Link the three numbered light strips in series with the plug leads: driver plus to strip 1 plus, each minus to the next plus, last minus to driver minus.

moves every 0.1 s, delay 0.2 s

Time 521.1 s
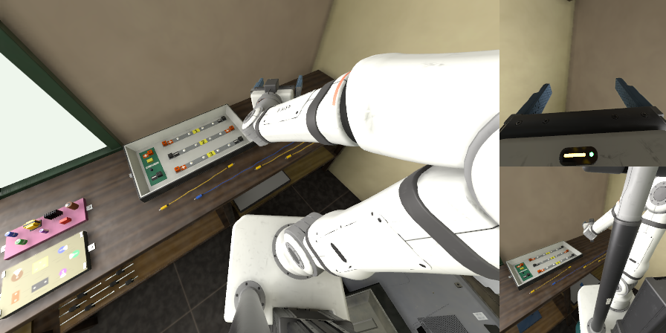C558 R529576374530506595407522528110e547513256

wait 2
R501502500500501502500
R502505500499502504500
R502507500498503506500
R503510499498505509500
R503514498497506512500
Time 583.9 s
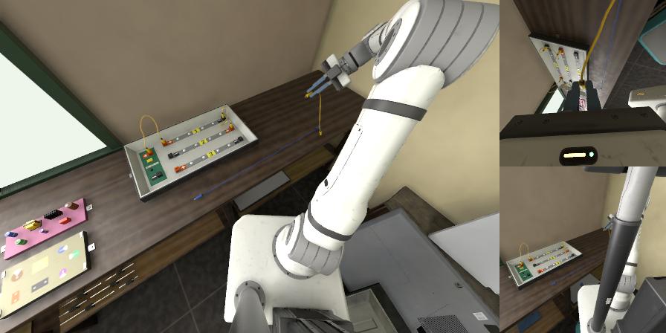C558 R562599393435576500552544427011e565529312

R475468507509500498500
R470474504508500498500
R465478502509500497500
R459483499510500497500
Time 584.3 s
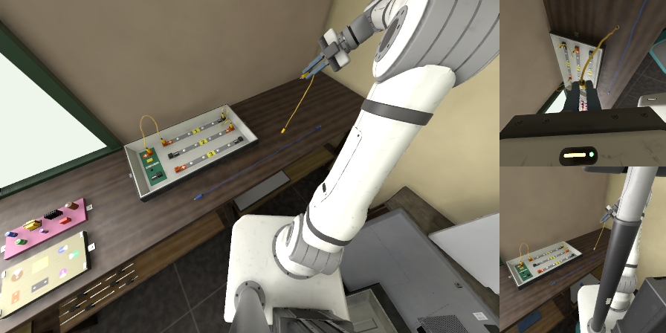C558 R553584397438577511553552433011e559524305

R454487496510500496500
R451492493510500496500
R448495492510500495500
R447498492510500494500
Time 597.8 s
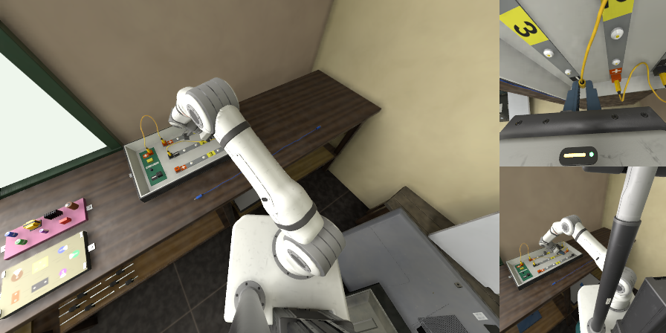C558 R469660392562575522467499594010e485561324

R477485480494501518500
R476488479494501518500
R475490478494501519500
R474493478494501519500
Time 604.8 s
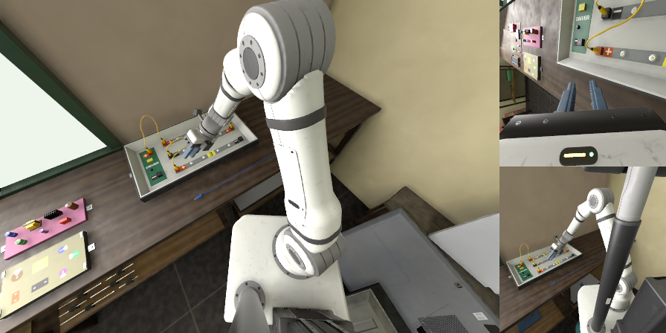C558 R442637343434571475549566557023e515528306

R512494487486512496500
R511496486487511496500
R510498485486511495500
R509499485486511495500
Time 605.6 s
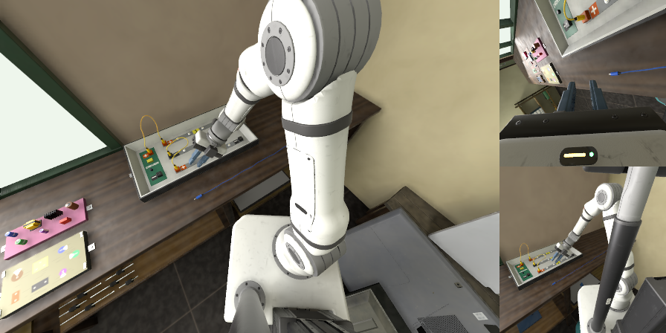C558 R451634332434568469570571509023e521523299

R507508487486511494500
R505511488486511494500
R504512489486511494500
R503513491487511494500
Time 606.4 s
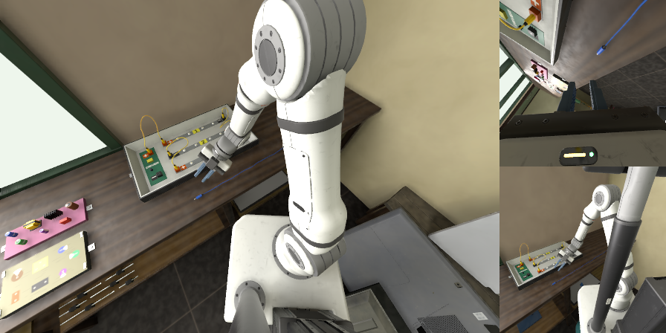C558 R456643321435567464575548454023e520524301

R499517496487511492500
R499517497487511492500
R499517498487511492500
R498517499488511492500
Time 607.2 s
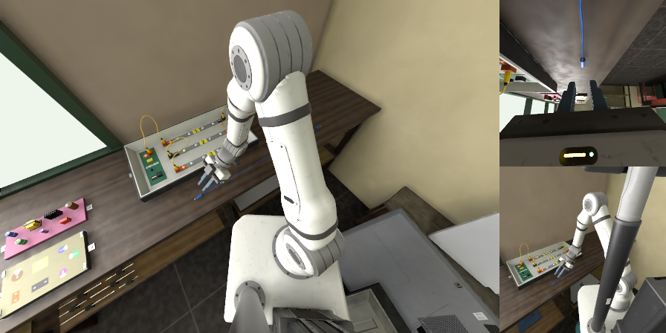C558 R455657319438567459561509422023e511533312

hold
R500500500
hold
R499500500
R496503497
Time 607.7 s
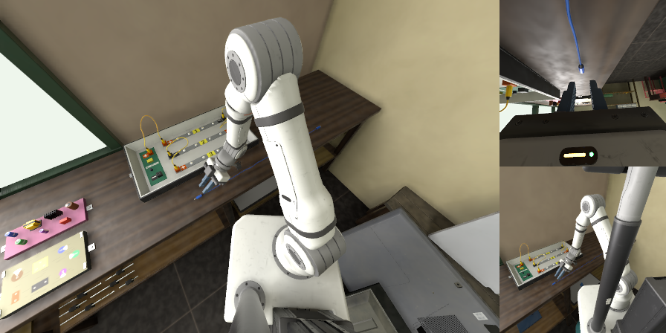C558 R455661319439567458556500417023e509535315

R492507494500499500500
R489512493
R489515493
R491516494
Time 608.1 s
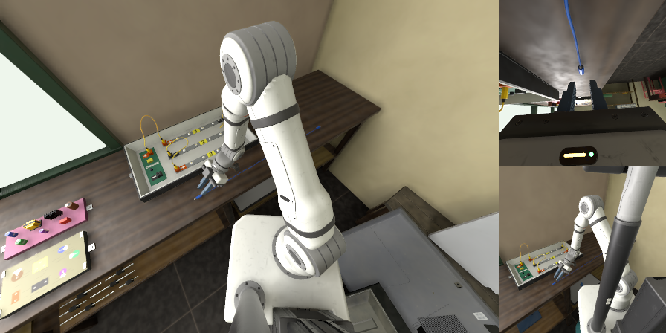C558 R452663317439567458557500418023e507537315

R494515496
R497512497
R498508498
R499504499
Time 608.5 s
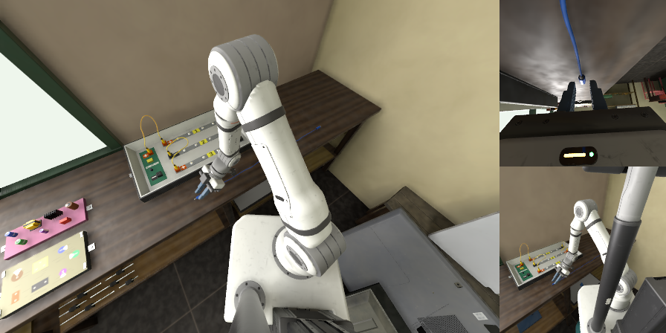C558 R449670315439567458557500418023e501542318

hold
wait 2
R500500500500500500477
hold
hold
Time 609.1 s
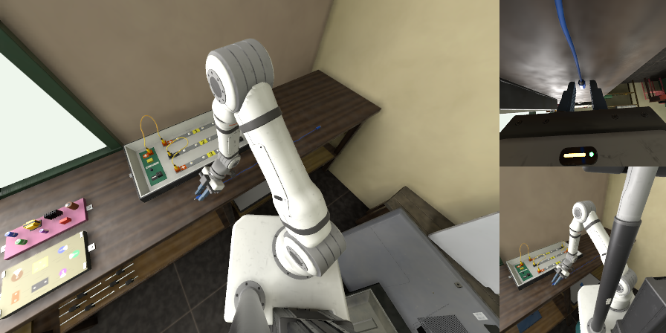C558 R449672315439567458557500418023e500543319

hold
hold
hold
hold
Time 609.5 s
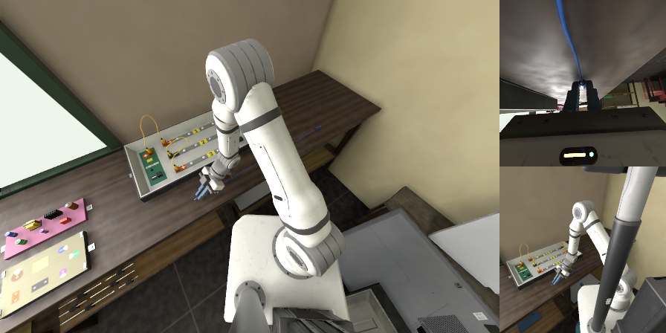C558 R449672315439567458557500418011e500543319

hold
R498491501502499499500
R495482503505499497500
R492477504510498495500
R490476505514496493500
R489477506516496491500
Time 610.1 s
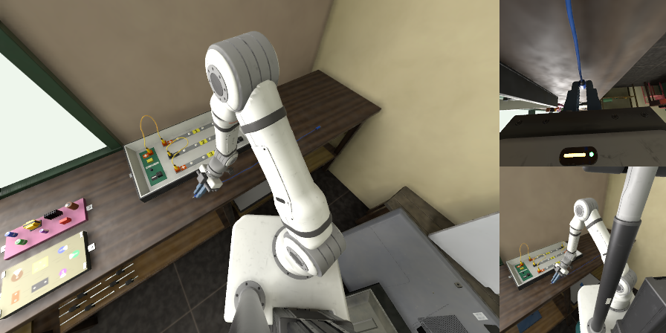C558 R447667316442571461558502418011e501540315

R487478506516496491500
R484480508516495491500
R482482510515495490500
R480484511515496490500
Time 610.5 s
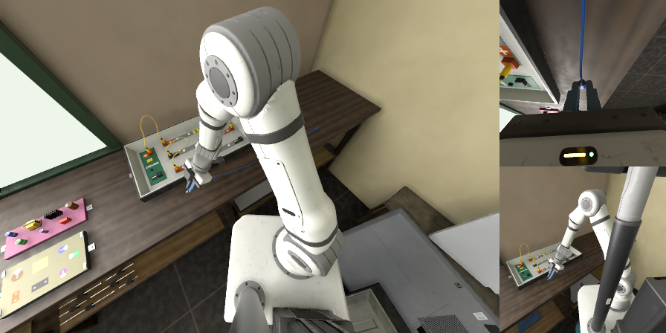C558 R442657318454586476564513424011e504529300

R479487511515496490500
R479490511515495490500
R478492512514495490500
R477495512514495489500
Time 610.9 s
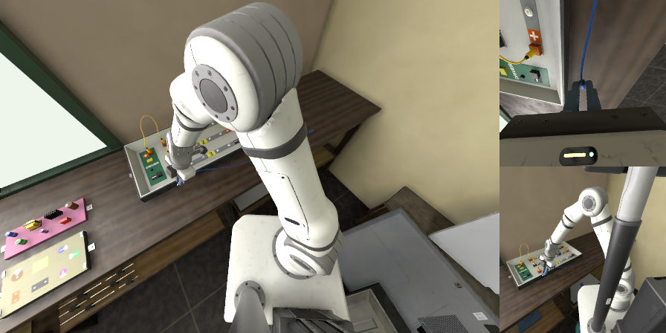C558 R433651323469595494572519433011e503526291

R477497512515495489500
R477499513515495489500
R477499514514495489500
R477501514514495488500
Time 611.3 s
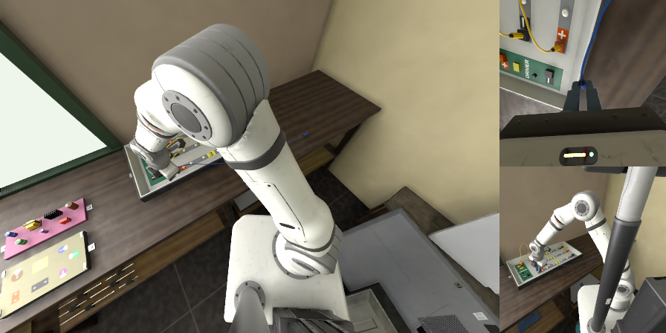C558 R423649328484598514580521443011e495529288

R477502513514495488500
R477504512514495488500
R477505513514495488500
R477507513514495488500
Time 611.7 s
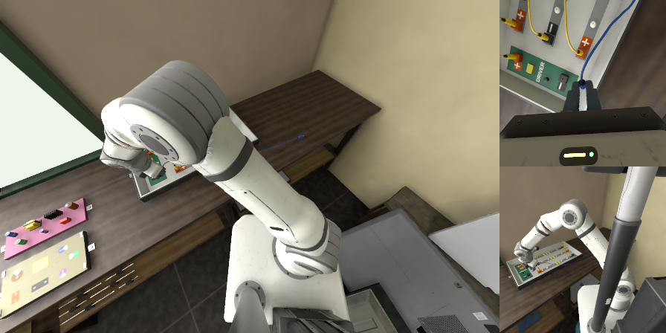C558 R414649333498595531586517452011e483537287

R478509512513495488500
R481514510513495488500
R484517509513495488500
R489518506510496490500
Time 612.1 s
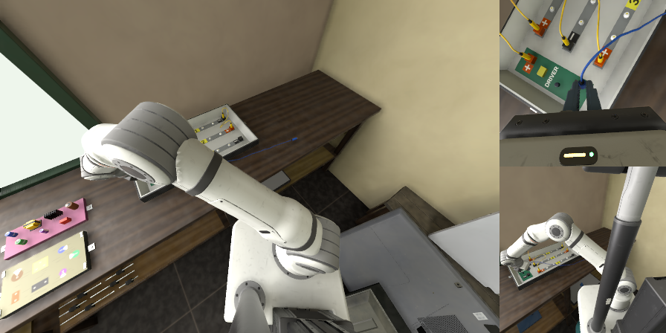C558 R403653339514584552592508462011e470550286

R495516503507498493500
R499509501
R500502500501499499500
hold
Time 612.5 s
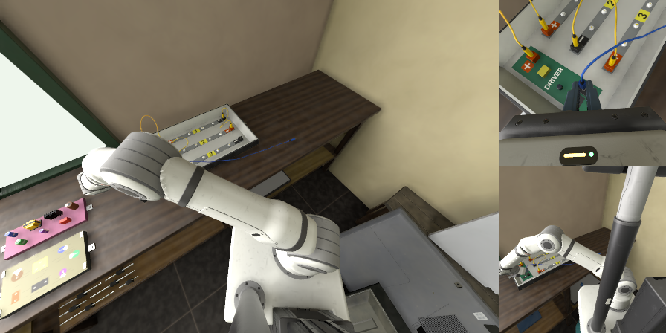C558 R399660341522574563594500467011e460563284

hold
hold
hold
R500504500
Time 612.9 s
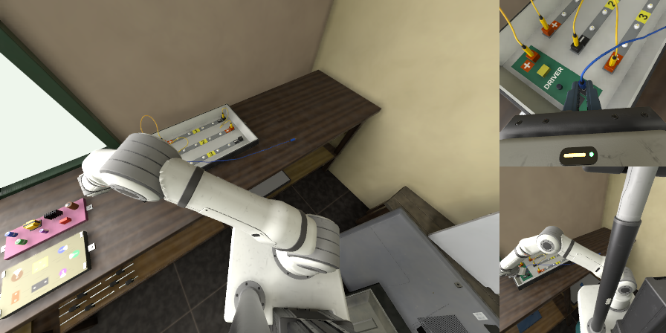C558 R399660341522574564595500468011e459563284

R500508500
R500509501
R501508500
R501510500
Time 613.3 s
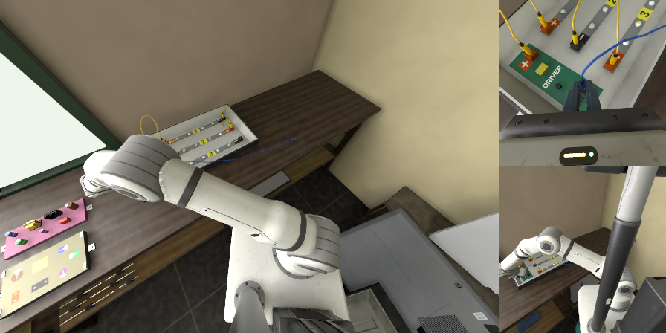C558 R399662341522574564595500468011e459564285

R500512500
R500513500
R500514500
hold
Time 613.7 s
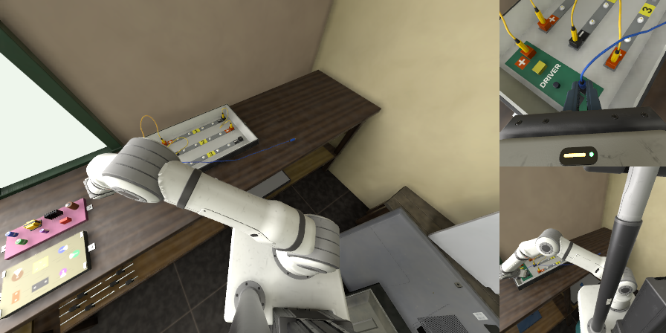C558 R398665342522573564595500468011e457567285

R500511500
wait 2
R500505500
R500500500
R500499500
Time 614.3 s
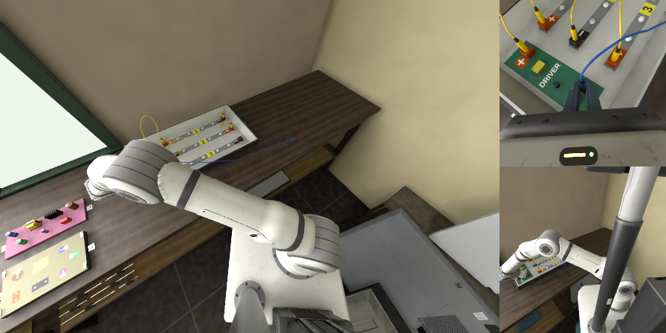C558 R398666342522573565595500468011e456568285

R500498500
hold
hold
R500499500500500500512
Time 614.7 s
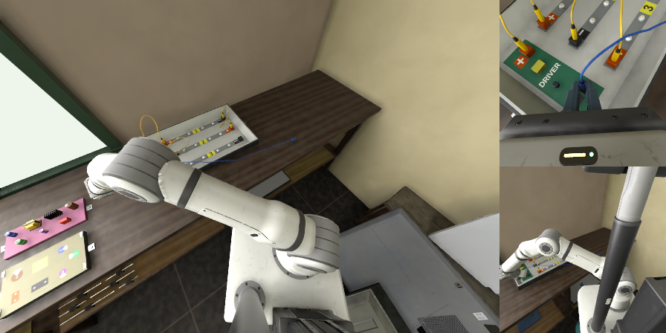C558 R399666342522574564595500468011e458567285

hold
hold
hold
hold
hold
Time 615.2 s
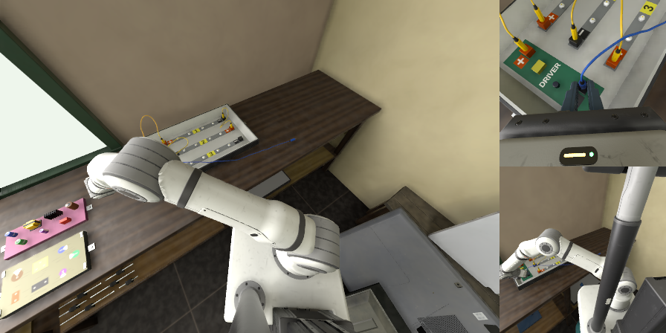C558 R399666342522574563595500468015e458566285

hold
hold
R499492494
R499482488500500499500
R502474484499497496500
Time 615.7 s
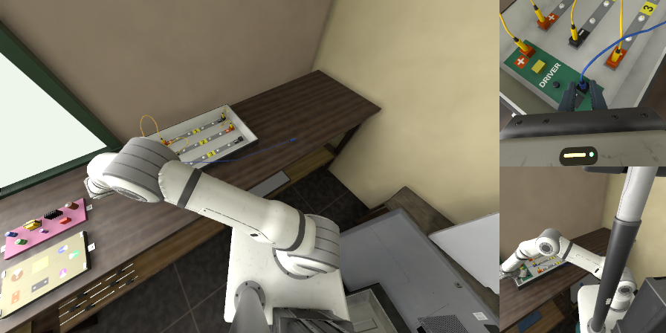C558 R399665341522574564595500468023e458566285

R506471485498494492500
R512471488497493490500
R518473491496492489500
R526475496496492488500
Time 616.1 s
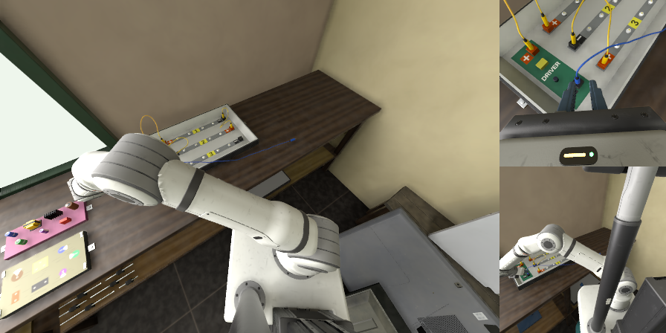C558 R400654335524573564596491474023e461560281

R532478500496492488500
R537481504495491487500
R542483508495490486500
R544485511494490485500
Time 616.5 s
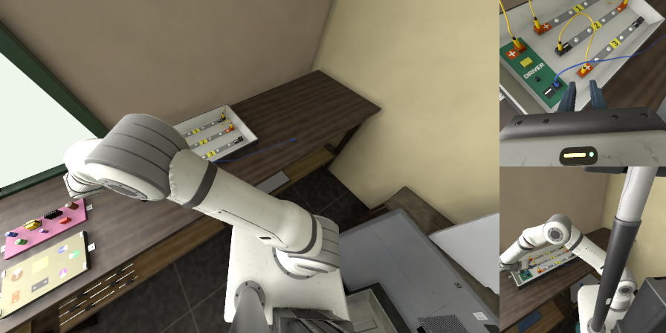C558 R412644334529573562595473487023e468549279

R545488512493490485500
R545490514493490485500
R545492515493490485500
R545493516493490486500
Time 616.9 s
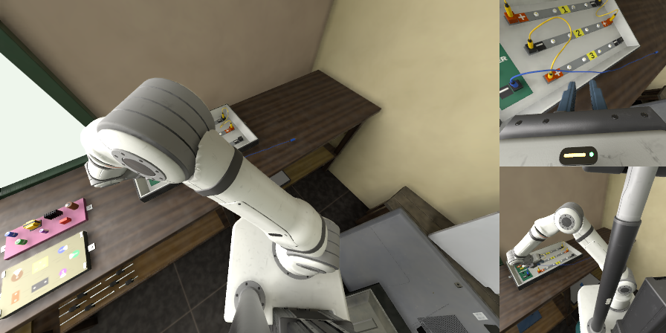C558 R432638339535571561588452506023e479539281

R545494516492490486500
R545495517492490486500
R544496518492491486500
R544497518491491486500
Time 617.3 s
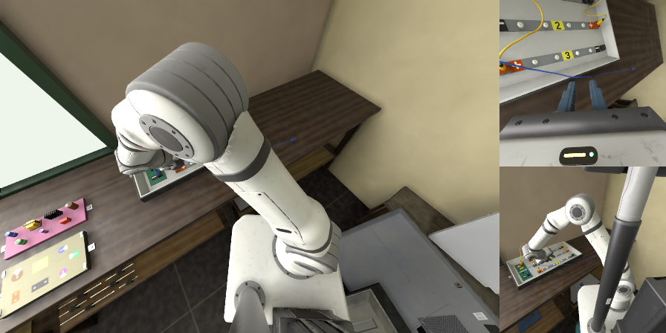C558 R452635346541570559573437525023e489532284

R544497518491490486500
R544498519490490487500
R543498519490491487500
R543499519490491487500
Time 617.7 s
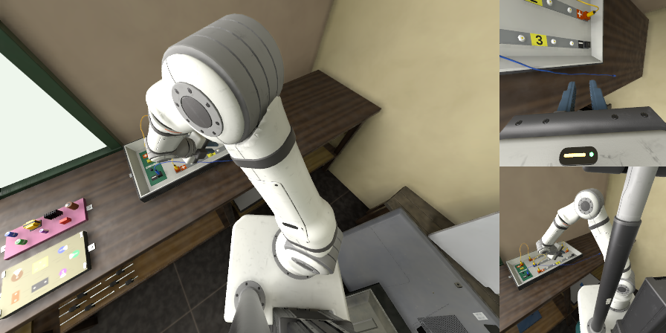C558 R471634354547569556553428544023e498527288

R543500519490491487500
R543500519489491488500
R543500520489490488500
R543501520489490488500
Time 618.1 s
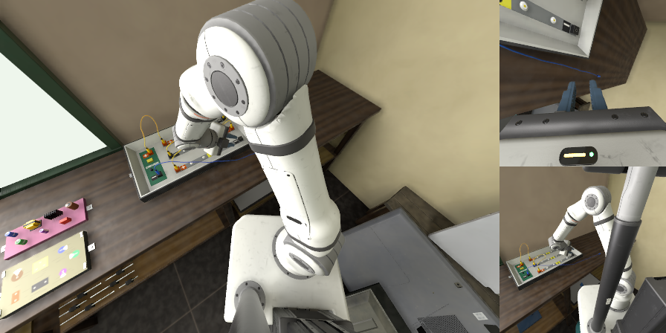C558 R490634363552568552532428562023e506525292

R543503519488491488500
R542504519488491489500
R542505520488491489500
R542506519487491489500
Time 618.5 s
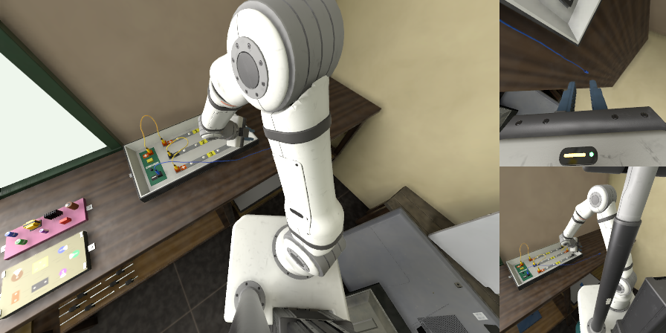C558 R507634370557567548512436576023e513524297

R541508519487491489500
R541510520487491490500
R541512520487491491500
R539515519487491491500
